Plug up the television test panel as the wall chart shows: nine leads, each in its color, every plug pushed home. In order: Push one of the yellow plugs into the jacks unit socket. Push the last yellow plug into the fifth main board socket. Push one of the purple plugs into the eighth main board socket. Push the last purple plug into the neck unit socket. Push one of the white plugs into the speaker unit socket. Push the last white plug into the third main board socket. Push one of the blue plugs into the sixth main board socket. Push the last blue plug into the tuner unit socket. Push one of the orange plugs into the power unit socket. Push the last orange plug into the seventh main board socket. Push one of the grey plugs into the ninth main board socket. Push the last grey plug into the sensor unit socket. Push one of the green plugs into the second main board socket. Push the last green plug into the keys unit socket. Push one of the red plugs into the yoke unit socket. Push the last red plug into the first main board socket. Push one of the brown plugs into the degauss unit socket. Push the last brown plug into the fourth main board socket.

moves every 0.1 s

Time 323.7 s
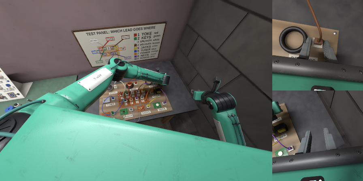C558 R594625325514571569599491490030e617634214 L545672388488578562598500520030e471585334

L498498498
L499496497
L499492495
L500484491
L501477486
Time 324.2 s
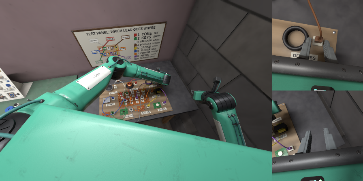C558 R594625325514571569599491490030e617634214 L545667385488578562598500520030e470583336

L503469482e496481507
L502463480499501501500e495477508
L497460482496504503500e491474510
L491460486493507505500e485473511
L485461493489511508500e480471511
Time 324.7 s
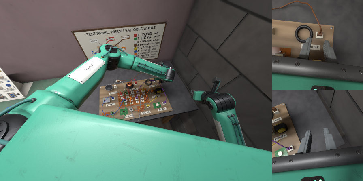C558 R594625325514571569599491490030e616634214 L543649377488581557599506512030e465571341

L478465498485515511500e477470511
L470470502482517513500
L462476505481519513500
L453481508480520514500
L445487510480520514500e465486505
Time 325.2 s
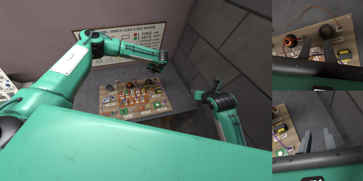C558 R594624325514571569599491490030e617634214 L525635379483593534593527474030e449557346

L439491512480519514500e464488503
Re499498500 L435493513481519514500e464490501
L433494514481520514500e467492500
L434496513481520514500e472495499
L438503511481519514500e481501499
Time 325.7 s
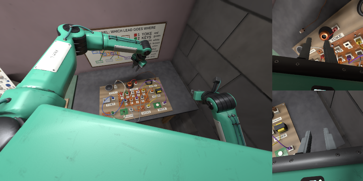C558 R595625325514571569599491490030e617634214 L493633386467594510568531434030e430552346

L445511510481519514500e490507499
L452524509481520514500e501516500
L459537507481520514500e512522500
L465546505481520514500
L470550504482520514500
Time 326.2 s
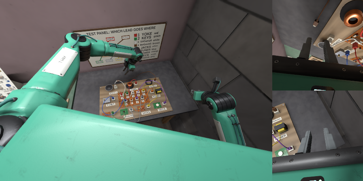C558 R595625325514571569599491490030e617634213 L470651390446584494533515407030e431560346

L474548504484518513500
L479540504487515511500
L485528502491511507500
L490518501494507504500
L495507501498504502500
